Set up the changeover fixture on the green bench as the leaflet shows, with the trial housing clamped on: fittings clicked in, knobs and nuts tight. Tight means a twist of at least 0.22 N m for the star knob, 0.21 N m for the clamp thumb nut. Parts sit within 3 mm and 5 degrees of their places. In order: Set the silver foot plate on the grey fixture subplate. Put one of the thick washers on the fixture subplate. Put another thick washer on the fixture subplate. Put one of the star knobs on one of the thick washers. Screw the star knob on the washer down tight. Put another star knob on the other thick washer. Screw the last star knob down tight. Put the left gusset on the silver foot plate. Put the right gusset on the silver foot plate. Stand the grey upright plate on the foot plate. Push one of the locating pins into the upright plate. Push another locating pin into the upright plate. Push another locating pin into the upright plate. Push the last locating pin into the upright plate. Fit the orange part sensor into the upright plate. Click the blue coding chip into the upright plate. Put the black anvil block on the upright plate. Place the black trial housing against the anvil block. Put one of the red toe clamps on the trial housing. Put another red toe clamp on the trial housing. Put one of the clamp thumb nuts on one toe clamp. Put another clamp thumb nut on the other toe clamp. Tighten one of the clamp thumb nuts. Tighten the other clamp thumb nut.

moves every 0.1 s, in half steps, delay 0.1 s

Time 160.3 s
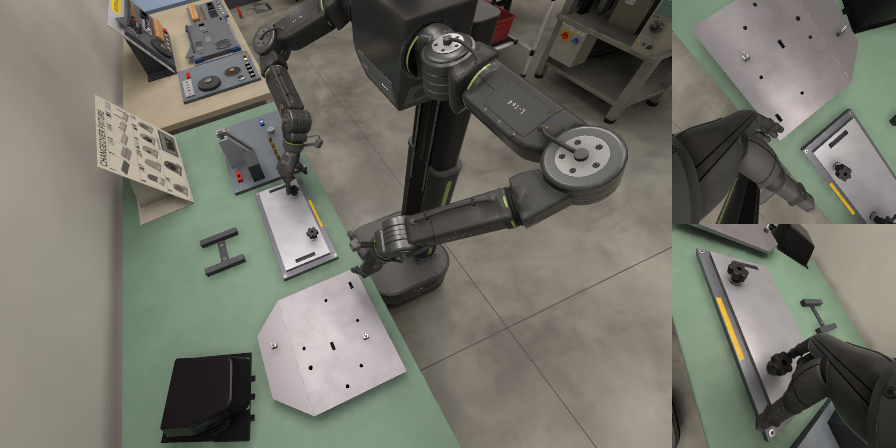C555 R448687425508599511439514422057t512493604i513589604m505536562r492534555l482532550e438616508 L494669345447548569496416555081t513511603i517411604m503410605r489410602l476412586e580588330

R517500539i499495501
R528500530i499494502
R536500515i500494502
R539500501i501494502
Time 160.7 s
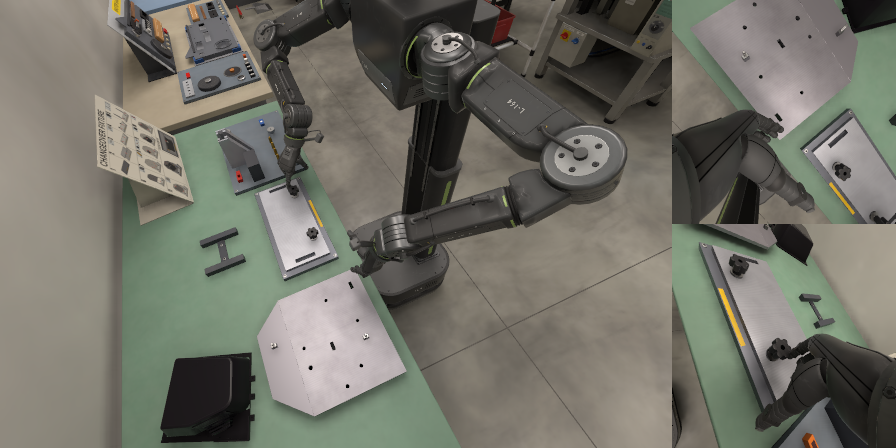C555 R449687431508599511439514422056t512493604i512588604m505536562r492534555l482532550e439616514 L493669345447548569496417555081t513511603i517411604m503410605r489410602l476412586e580588330

R535500485i502494502
R530500475i503496501
R516500467i503500501
R504500463i504503500
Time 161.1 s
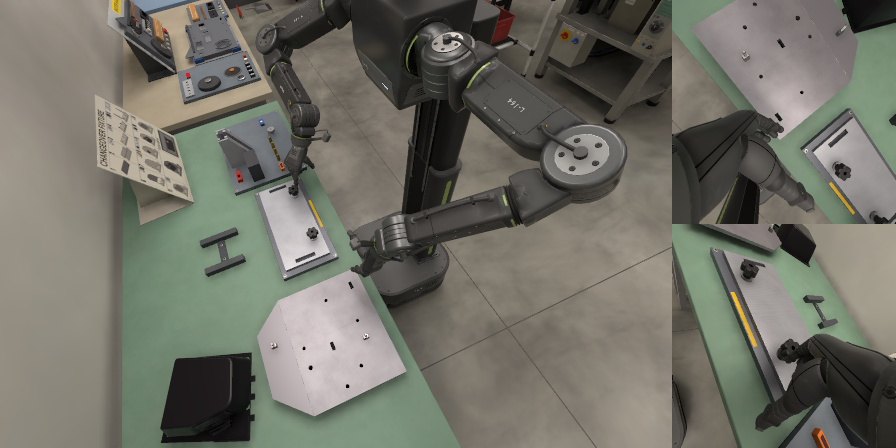C555 R455687430508599512439514422052t512493604i510580606m505536562r492534555l482532550e439618512 L494669345447548569496417555081t513511603i517411604m503410605r489410602l476412586e580588330

R486498468i502506499e492494470
R474498474i502508498
R465498487i500511497
R460498498i499517496
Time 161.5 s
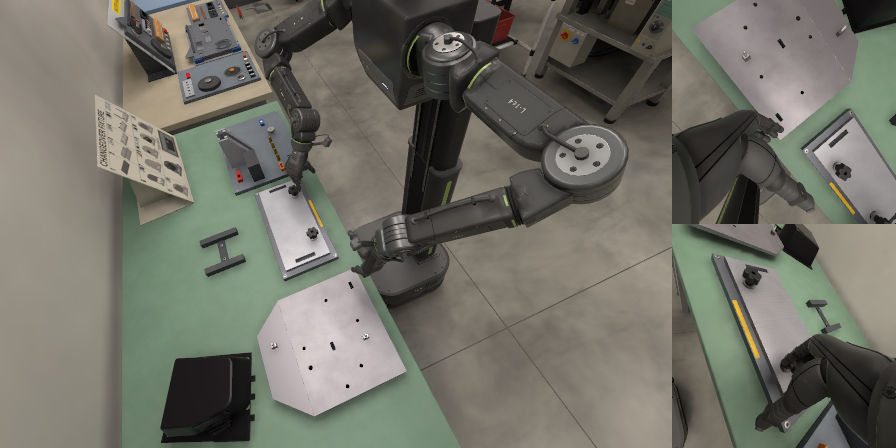C555 R455687425509599512439515422049t512493604i515573608m505536562r492534555l482532550e438618506 L494669345447548569496417555081t513511603i517411604m503410605r489410602l476412586e580588330

R458500514i499522494
R458500524i497527493
R461500524i494530491
Ri490531489
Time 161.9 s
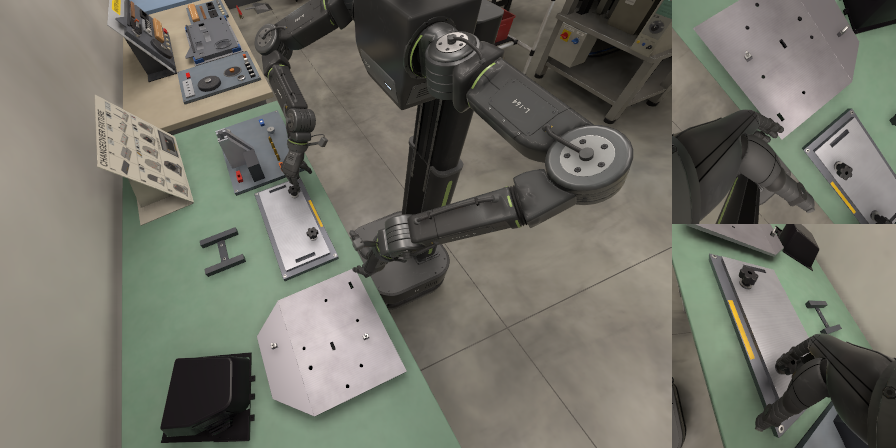C555 R452687426509599512441515421047t512493604i522570609m505536562r492534555l482532550e438617508 L495668345446548569496416555081t513511603i517411604m503410605r489410602l476412586e580588330

Ri486532488
Ri482533486
Ri480533484
Ri476534483
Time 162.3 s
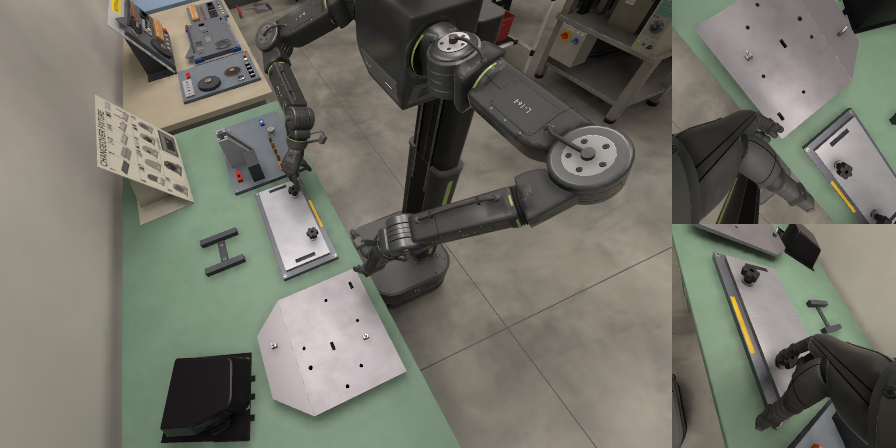C555 R452687428510599512443515420049t512494604i526574608m505536562r492534555l482532550e438616510 L495668345446548569496417555081t513511603i517411604m503410605r489410602l476412586e580588330

R467500506i473534481
R470500515i470534479
R477500523i467533478
R487500525
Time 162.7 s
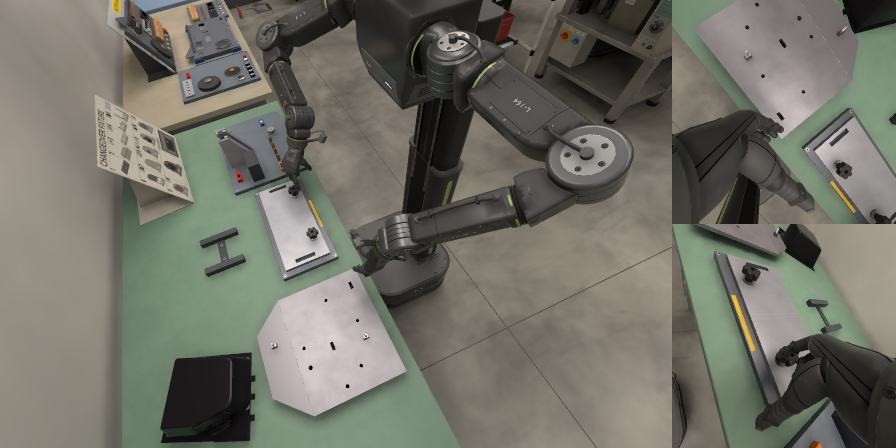C555 R452687429509599512443515419051t512494604i528579607m505536562r492534555l482532550e438616511 L495668345446548569496417555081t513511603i517411604m503410605r489410602l476412586e580588330

R497500518
R505498506i463522481
R510496493i463518483e500508486
R509496480i465514485e498510472
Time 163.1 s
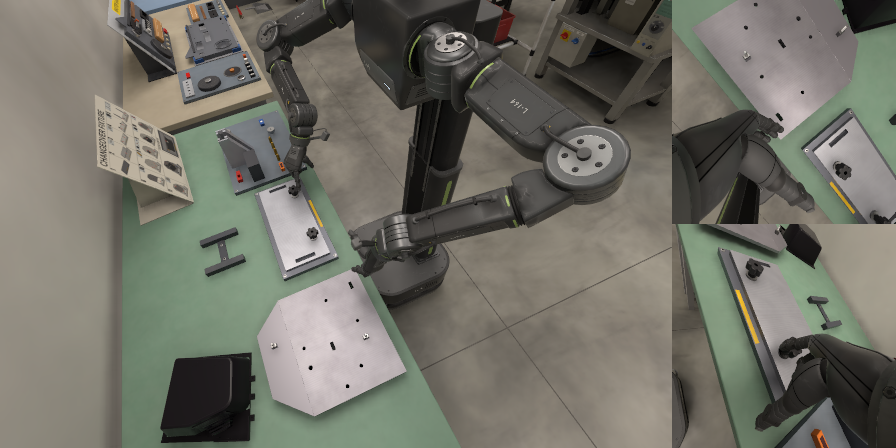C555 R454688432509599513442515420058t512493604i529593603m505536562r492534555l482532550e439617514 L494668345447548569496417555081t513511603i517411604m503410605r489410602l476412586e580588330

R502498472i470511487e497508466
R491498464i475509488
R477498467i479508489
R461498472i483509489
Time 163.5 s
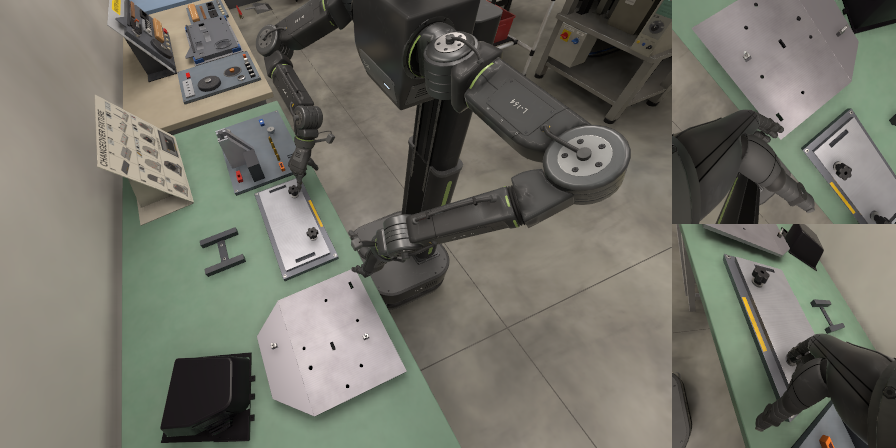C555 R458688428509599512442516420057t512494604i510591603m505536562r492534555l482532550e439618509 L494668345447548569496417555081t513511603i517411604m503410605r489410602l476412586e580588330

R453498484i486512489
R445500495i486515489
R445500512i487512490
R465500525i491500497
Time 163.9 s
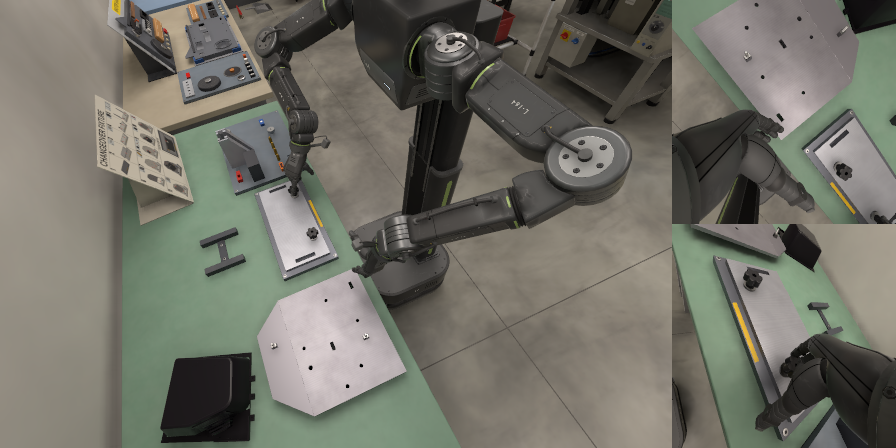C555 R453688424509599512441515421061t512493604i508598599m505536562r492534555l482532550e438618506 L494669345447548569496416555081t513511603i517411604m503410605r489410602l476412586e580588330

R485498531i501489505
R502496536i504487506
R513498534i504491505
R521500529i504496502
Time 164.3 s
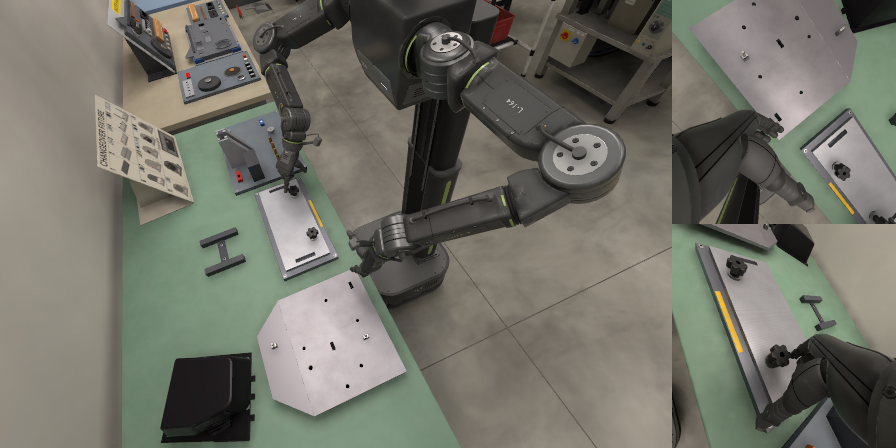C555 R448688428508599511439514422057t512494604i509589603m505536562r492534555l482532550e438616511 L493669345447548569496417555081t513511603i517411604m503410605r489410602l476412586e580588330

R529500521i503498501
R536500508i503496502e501506498
R540500496i504495502
R536500481i505495502
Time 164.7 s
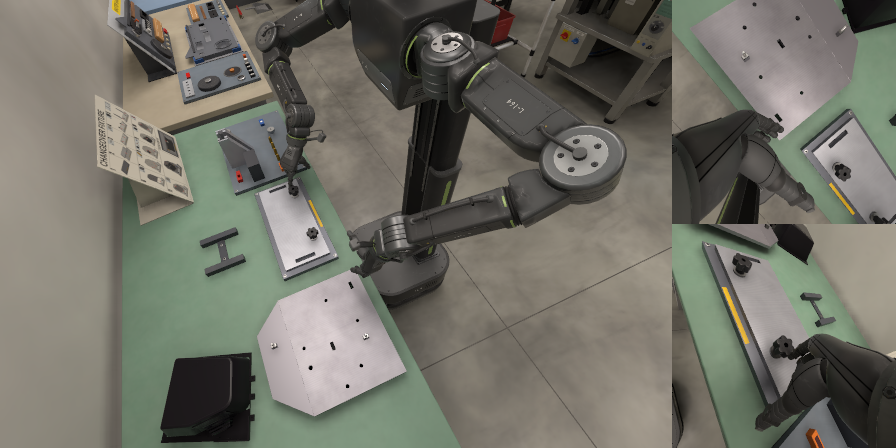C555 R451688432508599511438514423056t512493604i510588604m505536562r492534555l482532550e439617514 L493669345447548569496417555081t513511603i517411604m503410605r489410602l476412586e580588330

R526500470i505498501
R509500463i505501500
R494500464i504505500
R479500471i502507499
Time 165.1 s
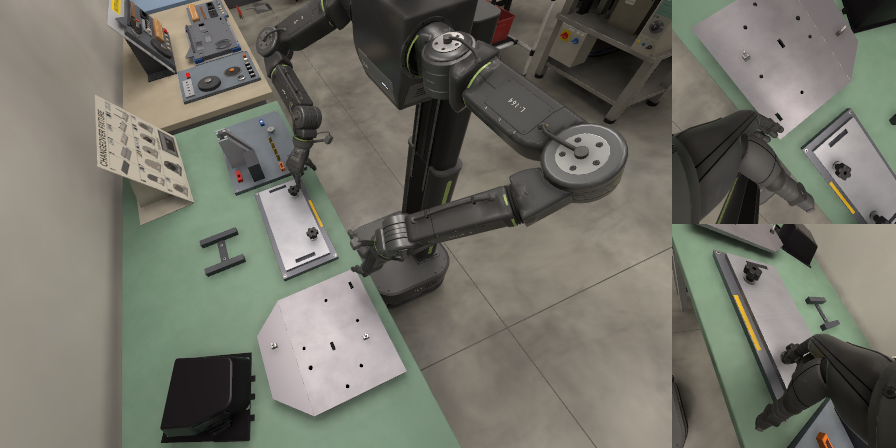C555 R456688428508599511439514422052t512493604i514579607m505536562r492534555l482532550e439619509 L494669345447548569496417555081t513511603i517411604m503410605r489410602l476412586e580588330

R469498481i501509498
R463498493i500512497
R460500508i498512496
R465500525i496510496
